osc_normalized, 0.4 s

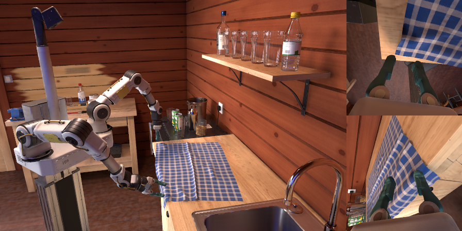R 505 146 957, 61 66 -45, 27 -70 -66, 36. L 124 601 980, 0 0 -100, 58 -81 0, 33. Camera 1156 -663 1678, -55 77 -32, 82 57 -3

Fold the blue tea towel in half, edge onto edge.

[-0.172, -0.130, -0.030, 0.415, 0.065, -0.199, 0.01, 0.000, 0.000, 0.000, 0.000, 0.000, 0.000, 0.09]
